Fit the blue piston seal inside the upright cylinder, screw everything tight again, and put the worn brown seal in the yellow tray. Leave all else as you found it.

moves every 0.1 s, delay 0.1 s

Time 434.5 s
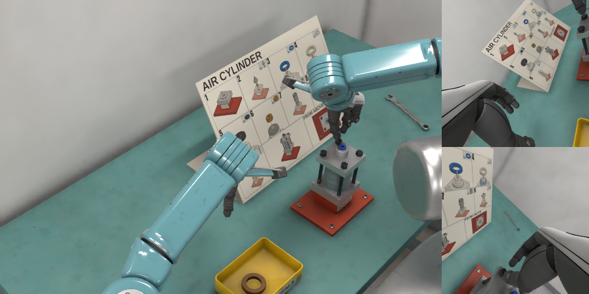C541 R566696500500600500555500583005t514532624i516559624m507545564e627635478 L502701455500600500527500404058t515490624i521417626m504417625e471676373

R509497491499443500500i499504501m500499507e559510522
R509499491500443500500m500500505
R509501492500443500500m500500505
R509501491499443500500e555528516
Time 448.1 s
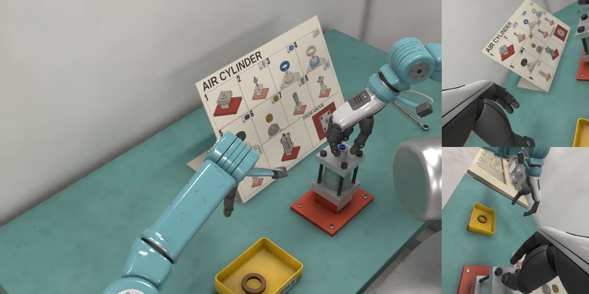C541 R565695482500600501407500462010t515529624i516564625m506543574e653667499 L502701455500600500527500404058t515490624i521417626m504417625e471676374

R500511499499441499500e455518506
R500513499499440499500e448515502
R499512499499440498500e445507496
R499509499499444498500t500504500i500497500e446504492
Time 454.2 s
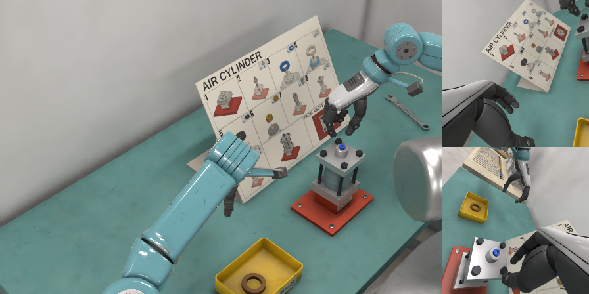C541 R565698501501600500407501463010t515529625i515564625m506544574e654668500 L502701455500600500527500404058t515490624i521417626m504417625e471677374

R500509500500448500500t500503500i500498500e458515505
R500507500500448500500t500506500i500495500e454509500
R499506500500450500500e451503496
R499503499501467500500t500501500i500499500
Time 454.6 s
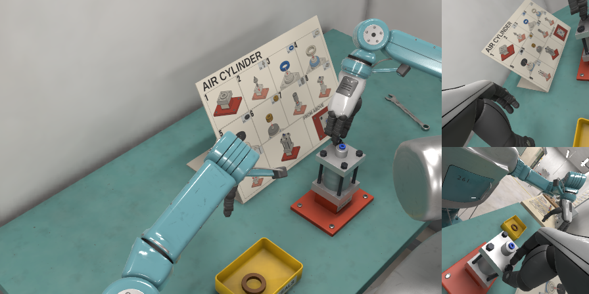C541 R565701501500600499448499414005t515533625i515562626m506544574e640672501 L502701455500600500527500404058t515490624i521417626m504417625e471676374

R500501500501487499500t501504498i501495498m500500499
R502501500t501510496i501492497m500500497
Rt501513495i502487495
Rm500500497
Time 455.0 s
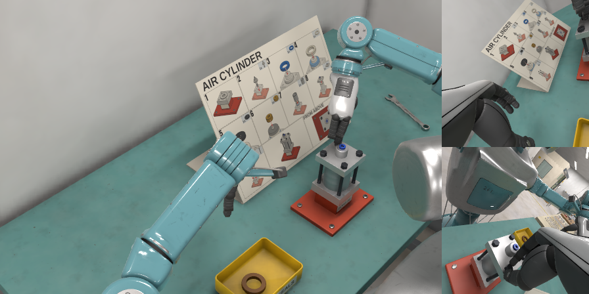C541 R565701501500600499467499406001t515536623i516560625m506544573e631673499 L502701455500600500527500404058t515490624i521417626m504417625e471676374

R501501500501510500500m500500497
R501501501501531499500m500500497
R501501501501548499500m500500497
R501501501501555500500t502511497m500500497e554494500
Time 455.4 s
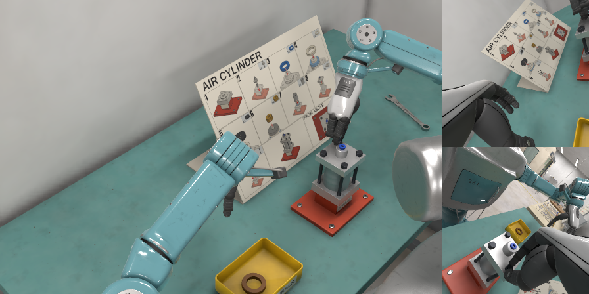C541 R565701501501600500442500419000t515536623i516559624m506544569e637673500 L502701455500600500527500404058t515490624i521417626m504417625e471676373

R501501501501557500500
R501501501500557501500m500500497e541483492
R501501500500556501500
R501501500500554501500m500500497
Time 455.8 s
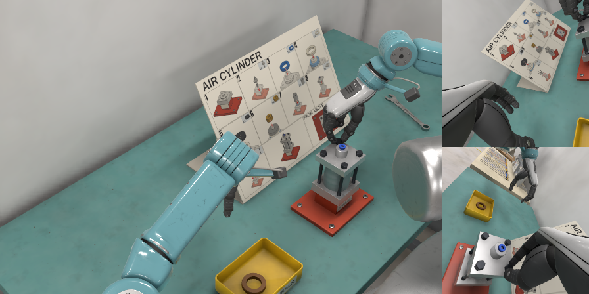C541 R565701501501600500400501495000t515537623i516559624m506544565e658666498 L502701455500600500527500404058t515490624i521417626m504417625e471677374

R500501500500554501500e505472489
R500501500500554501500
R500501500501553500500
R500501500501554500500
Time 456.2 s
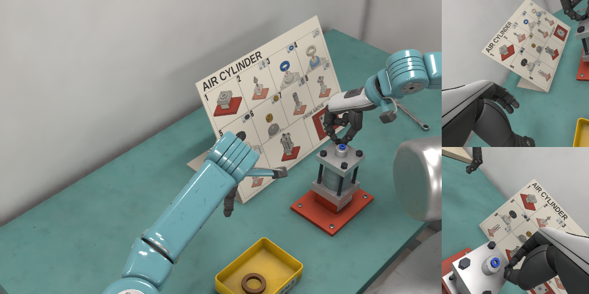C541 R565701501501600499425501566000t515536624i516559624m506544564e656655494 L502701455500600500527500404058t515490624i521417626m504417625e471676374

R500501501501555500500e460472488
R500501501501556500500
R500501501501556500500
R500501501500556500500t501510496i501491497m500501499e448488485
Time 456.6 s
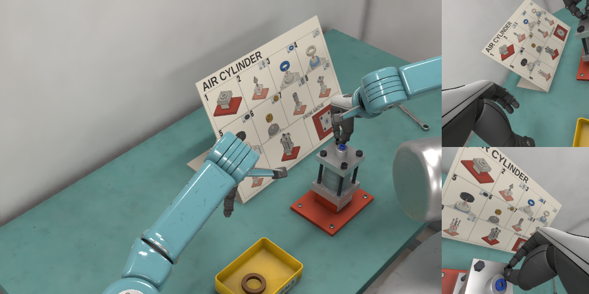C541 R565701501500600499495501600000t515536624i516558624m506544563e639646489 L502701455500600500527500404058t515490624i521417626m504417625e471677374

R500502501500555499500t501506498i500497499m500501500
R500502500500552499500t502505498i500499500m500500502e456491480
R500502500500548499500m500499504
R500502500500545499500e467503487
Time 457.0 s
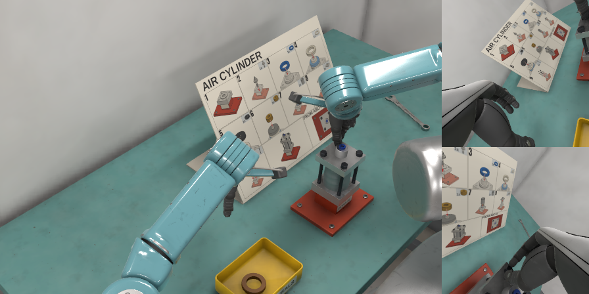C541 R565701501499600500558501581002t513535624i516558624m506544564e624643484 L502701455500600500527500404058t515490624i521417626m504417625e471676374

R500503501500542499500m500500503
R500502501500538500500t504505499e474507491
R500502501500534500500
R500502501500529500500e483506493
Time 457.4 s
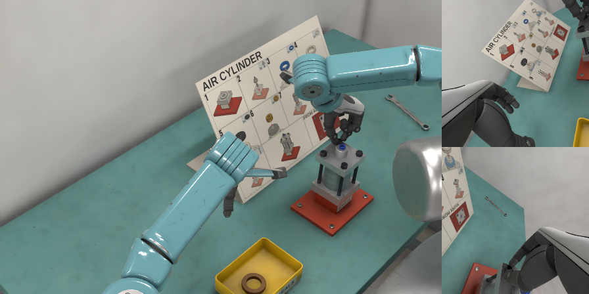C541 R565701501500600500595500530000t515536623i516558624m507544568e610646478 L502701455500600500527500404058t515490624i521417626m504417625e471677374

R500502501500523500500e486502492
R500502501500516500500
R500502501499509500500e494501496
R500502501499504500500
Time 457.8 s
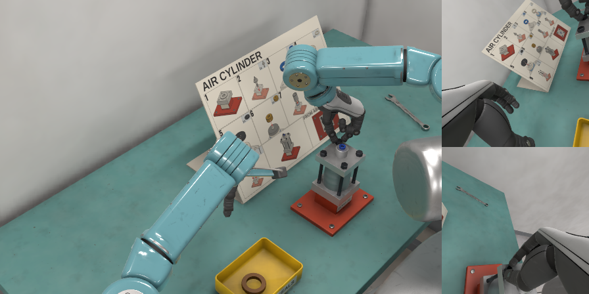C541 R565701501500600500600500506000t514536623i516558624m507544568e606646476 L502701455500600500527500404058t515490624i521417626m504417625e471676374

hold
hold
Rt502503500i500499500
R500500501t500501500
R500495501t499499500i500501500e499495494
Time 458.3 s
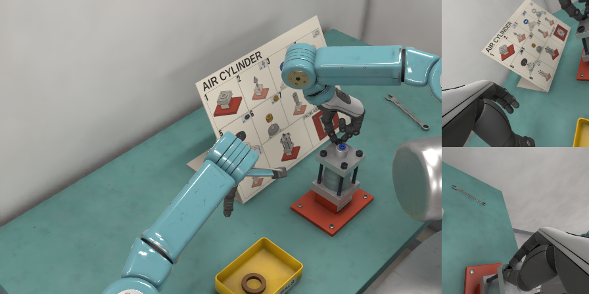C541 R565701501500600500600500504001t515535624i516558625m507544568e606646475 L502701455500600500527500404058t515490624i521417626m504417625e471676374

R500490500t500499500i500502500e497491489
R500483499t500497500i500503500e495488485
R501480500500498500500t500496500i499504500m500500502e497487483
R509478501500486500500t500491501i499510501e513481492
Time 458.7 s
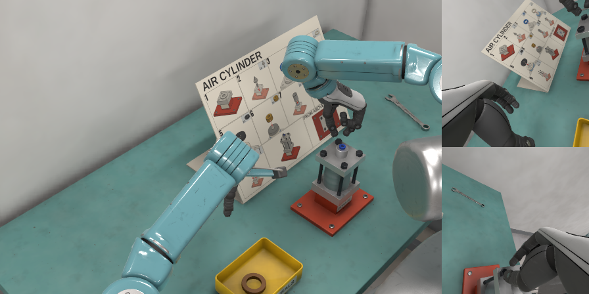C541 R565695501500600500600500505005t515533624i516560624m507544568e604642469 L502701455500600500527500404058t515490624i521417626m504417625e471676374

R517480502499472500500t500486501i499515501m500500502e534477503
R525484503499462500500t501482501i500518501m500500502e551478513
R528490503500457501500t501483500i500515500m500500502e560481514
R529494503501455501500m500499504
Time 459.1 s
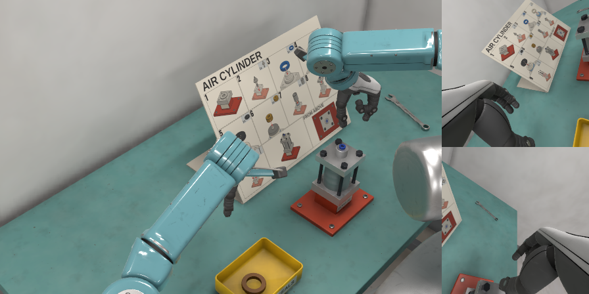C541 R573688502500600499589500545029t515517625i515577626m507544571e616635472 L502701455500600500527500404058t515490624i521417626m504417625e471676374

R530496502500454500500
R530498502500454499500t500498500i500502500e569505517
R530499503500455500500e571521523
R531499504499455500500e571534523
